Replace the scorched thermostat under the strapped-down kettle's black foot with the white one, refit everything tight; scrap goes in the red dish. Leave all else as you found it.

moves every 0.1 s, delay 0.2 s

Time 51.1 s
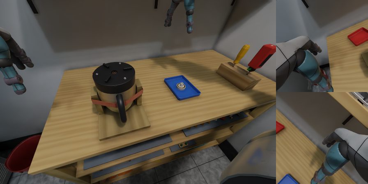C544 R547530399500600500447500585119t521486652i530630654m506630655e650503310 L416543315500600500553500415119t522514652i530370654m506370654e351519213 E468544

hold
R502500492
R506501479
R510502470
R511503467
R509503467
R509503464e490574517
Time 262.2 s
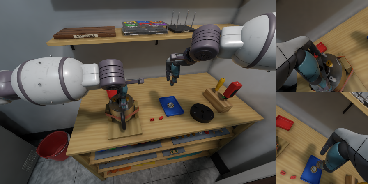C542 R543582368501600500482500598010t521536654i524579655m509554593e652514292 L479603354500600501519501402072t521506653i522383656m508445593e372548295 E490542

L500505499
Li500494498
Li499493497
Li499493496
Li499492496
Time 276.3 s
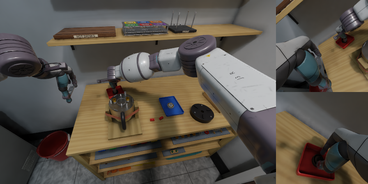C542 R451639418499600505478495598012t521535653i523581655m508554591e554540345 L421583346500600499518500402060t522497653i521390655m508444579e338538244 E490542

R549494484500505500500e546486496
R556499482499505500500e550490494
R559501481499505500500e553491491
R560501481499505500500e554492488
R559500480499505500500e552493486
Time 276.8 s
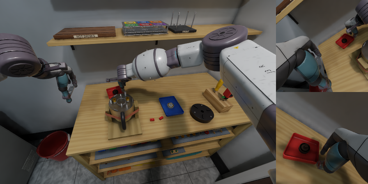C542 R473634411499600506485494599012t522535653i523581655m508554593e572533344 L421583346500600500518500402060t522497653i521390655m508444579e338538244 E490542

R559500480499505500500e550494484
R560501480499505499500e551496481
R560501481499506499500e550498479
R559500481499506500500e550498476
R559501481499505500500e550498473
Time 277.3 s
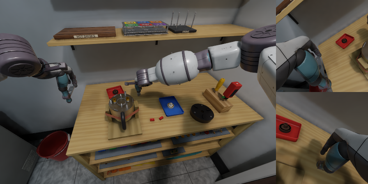C542 R503634401499600506494494600012t521535653i523581655m508554593e600530337 L421583346500600500518500402060t522497653i521390655m508444579e338539244 E490542

R559500481500505499500e549500470
R559501480500505499500e552512465
R559501480499505500500
R560502480499505500500
R556500482500505500500
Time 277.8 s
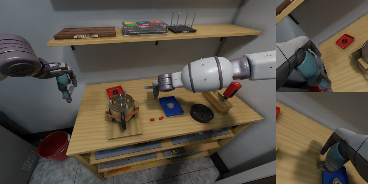C542 R534634392500600506503494600012t522535653i523581655m508554593e627531322 L421583346500600500518500402060t522497653i521390655m508444579e338538244 E490542

R551502483499505499500e534504464
R538506487499504499500e523502474
R524508492e515507482
R511508497500501500500
hold
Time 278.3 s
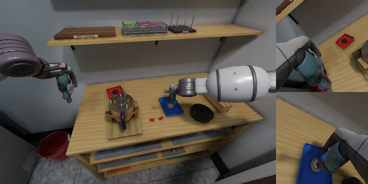C542 R559635384500600506511495599012t521535653i523581655m508554593e647535303 L421583346500600500518500402060t522497653i521390655m508444579e338538245 E490542

R500500501
hold
hold
hold
R498502497
R497505495499500499500
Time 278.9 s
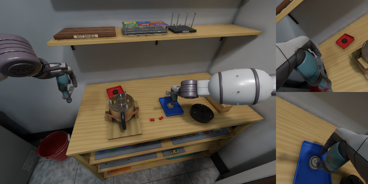C542 R561637383500600506512494599012t522535653i523581655m508554593e649537300 L421583346499600500518500402060t522497653i521390655m508444579e338538245 E490542

R498509496
R499512498
R500512500
R500509500
hold
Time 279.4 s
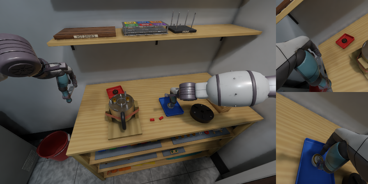C542 R560641381501600505512495599012t522535653i523581655m508554593e649538301 L421583346499600499518500402060t522497653i521390655m508444579e338538245 E490542

R500502500
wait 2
Rt500501500i500498500
Rt500504500i501495500
hold
Rt500504500i501495500
Rt500503500i500495500
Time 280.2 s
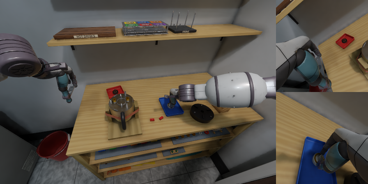C542 R560643382501600505512495599010t522536653i523579655m508554593e648539302 L421583346499600500518500402060t522497653i521390655m508444579e338538245 E490542

Rt500503500i500495500
Rt499503500i500495500
Rt500503499i501496498
Rt501511497i502488496m500500497
Rt502519494i503482493m500499496
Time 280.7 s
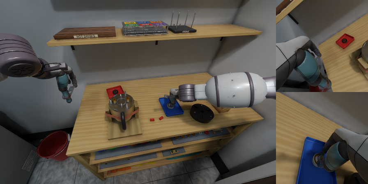C542 R560642382501600505512495599004t522540653i524573656m508554593e648539302 L421583346499600500518500402060t522497653i521390655m508444579e338538245 E490542

Rt502520493i503481493
Rt502521493i503480493m500500496
Rm500500496
Rm500500496
Rm500500496
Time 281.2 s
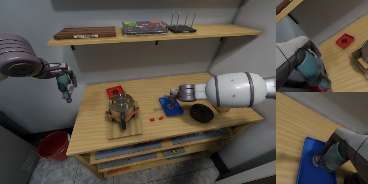C542 R560643382501600505512495599000t521542653i524572655m508553589e648539302 L421583346499600499518500402060t522497653i521390655m508444579e338538245 E490542

R500498500
R500488500m500500496
R497477499e502490497
R486469496500499500500m500501497e499487501
R473466492500498500500e494487507
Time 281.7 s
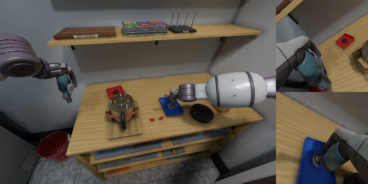C542 R560641381501600505512495599001t521542653i524572655m509554583e649539301 L421583346499600499518500402060t522497653i521390655m508444579e338538244 E490542

R460464488500496500500e489486513
R453463486500495500500t503520493m500501498e484484518
R451464485500495500500e478483522
R450464485499495500500e477481523
R450462485499495500500e473479524
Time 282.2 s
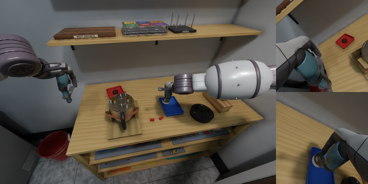C542 R545623377500600505507494600002t521542653i524572655m509555580e645532306 L421583346499600499518500402060t522497653i521390655m508444579e338538245 E490542

R451464484499495500500e472478523
R451463485500495500500e468476523
R450464485500494500500e468477522
R450464485500494500500e465477522
R450465485500495500500e464477520
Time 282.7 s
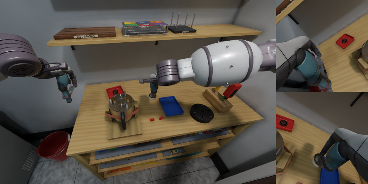C542 R520604369500600505498495600002t521542653i524572655m509556578e630521317 L421583346499600500518500402060t522497653i521390655m508444579e338538245 E490542

R447476483499495500500e456482523
R443486482499494500500e453485524
R442495482500494500500e449492525
R447501484500494500500e452497522
R464508489500496501500e466501515
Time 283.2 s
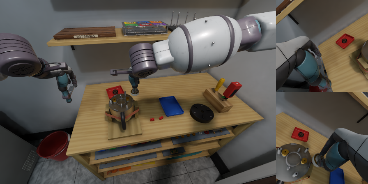C542 R493590360500600505488495599002t521542653i524572655m509556578e609510329 L421583346499600500518500402060t522497653i521390655m508444579e338538245 E490542

R482515494
R496512498500499501500
hold
hold
R500500499
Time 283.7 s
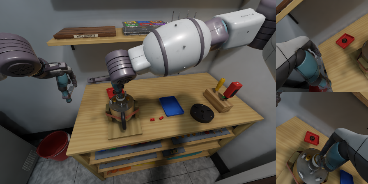C542 R476594354499600505482495598002t521542653i524572655m509556578e593511336 L421583346500600500518500402060t522497653i521390655m508444579e338538244 E490542

hold
hold
R500501500
R500504500
R499508500
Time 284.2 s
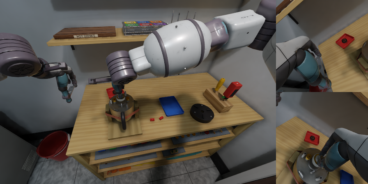C542 R477594354499600505482495598002t521542653i524572655m509556578e594511336 L421583346500600500518500402060t522497653i521390655m508444579e338538245 E490542

R499510500
R500510500
R500509500
R500506499
hold
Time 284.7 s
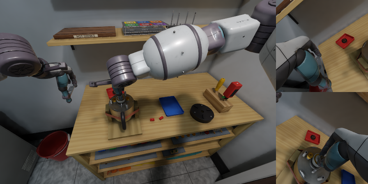C542 R476598354499600505482495598002t521542653i524572655m509556578e593514337 L421583346499600499518500402060t522497653i521390655m508444579e338538244 E490542

hold
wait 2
R501501501
R501502500
R500504500
R500505500e497498500
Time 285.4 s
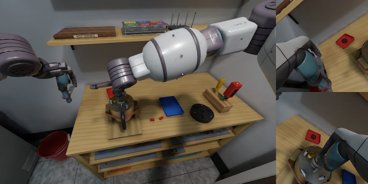C542 R476599354499600505482495598002t521542653i524572655m509556578e593515337 L421583346499600500518500402060t522497653i521390655m508444579e338538245 E490542

R500505500e498498500
Re498499500
hold
hold
hold
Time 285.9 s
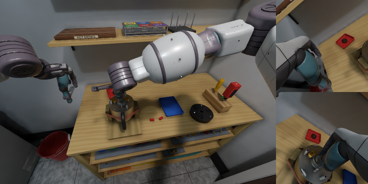C542 R476602355499600505482495598002t521542653i524572655m509556578e592516338 L420584346499600499518499402060t522497653i521390655m508444579e338539245 E490542

Rt503515496i503485495
R500500500t501505499i501495499
Rt500499500i500501500
hold
Ri500501500
Rt500499500i500501500
Rt500497500i499503500
R500500500t500494500i498507499m500498503
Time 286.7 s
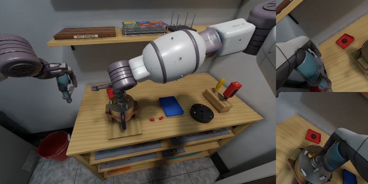C542 R476601354499600505482495598005t521540653i524574655m509556578e592515337 L421584346499600499518500402060t522497653i521390655m508444579e338539245 E490542

R500498500t500493500i499507499m500499505
R500496500t500495500i499504500m500499510
R500496500t501500500i500501500
R500498500t500502500m500500505
Rm500500503
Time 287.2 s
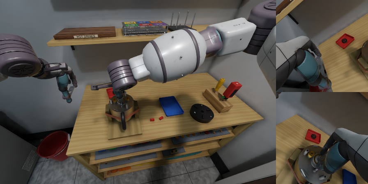C542 R476600354499600505482495598014t521533653i523581655m509554586e593515337 L421583346499600499518500402060t522497653i521390655m508444579e338539245 E490542

Rm500500503
R500498500
R500489500m500500503
R504479501 L502500500
R521477504e524487488 L514502502
R540482508499500500500e543492480 L530505504e510499527
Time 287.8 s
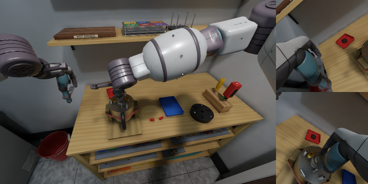C542 R476599354499600505482495598012t521535653i523581655m509554591e593514337 L421584346499600499518500402060t522497653i521390655m508444579e338538244 E490542

R555487512e557498473 L547507506500500500500e517500541
R562490514498500500500e562502467 L559507509501500500500e524501551
R564492514e562505463 L564511509e531504558
R563491514e559508460 L563511509e534504558
R561490513499500499500e555509457 L562510508e538504556
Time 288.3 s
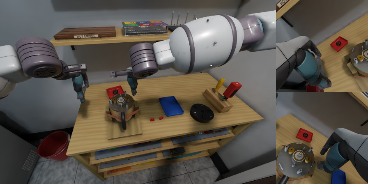C542 R497589359499600504482496598012t521535653i523581655m509554593e615511326 L438586349500600500518500402060t521497653i521390655m508444579e344539260 E490542

R561491512498500499500e550511456 L562509508501500499500e542505553
R560490513e545512456 L560509508e544505549
R557492512e539513458 L553512507t502478500e540507541
R546494510499500500500 L533517505e527510525
R532495507 L514521502e511511510
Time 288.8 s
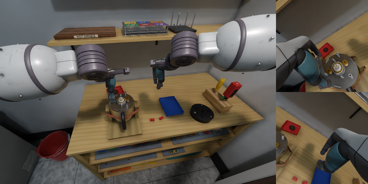C542 R529585366500600502482498598012t521535653i523581655m509554593e644516304 L470591353501600501518501402060t521497653i521390655m508444579e365541289 E490542

R515497503 L500516500
R503498501
L498499500
hold
hold
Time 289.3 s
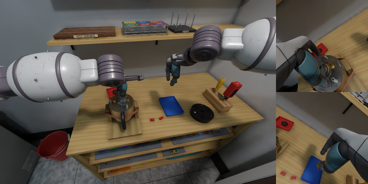C542 R543582369500600501481499598012t521535653i523581655m509554593e653520292 L479598355501600501518501402060t523497654i521390655m508444579e372545296 E490542

R501500500
hold
R501499500
hold
hold
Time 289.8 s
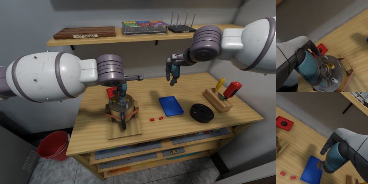C542 R543582369500600501482499598012t521535653i523581655m509554593e653520292 L479598355501600501518501402060t523497654i521390655m508444579e371545295 E490542

Lt500478500
hold
L500501499500500501500
L501502498499500503500
L502503498498500504500
L502503499
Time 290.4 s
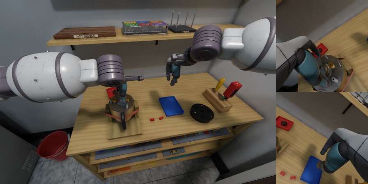C542 R544582369500600501482499598012t521535653i523581655m509554593e653520292 L479599354500600501518501402060t522497653i521390655m508444579e372545296 E490542

L501503500
L500504500
L500504500
L500504500
L500503500
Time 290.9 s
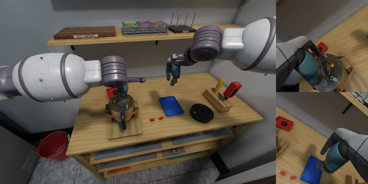C542 R544582369500600501482499598012t521535653i523581655m509554593e653520292 L479600354497600499518500402060t522497653i521390655m508444579e374545297 E490542

L500504500
L500504500
L500504500
L500505499
L500506499
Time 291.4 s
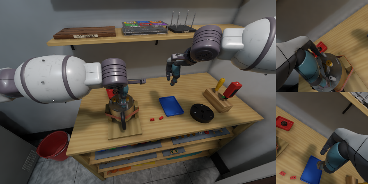C542 R544582369500600501482499598012t521535653i523581655m509554593e653520292 L479602354497600499518500402060t522497653i521390655m508444579e374546297 E490542

L500505500
L500504500
L500503500
hold
hold
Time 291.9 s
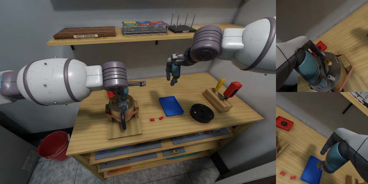C542 R544582369500600501482499598012t521535653i523581655m509554593e653520292 L479605354497600499518500402060t522497653i521389655m508444579e374548297 E490542

hold
hold
Lt499484500i501516500
Lt500494500i501505500
Lt500501500i500499500
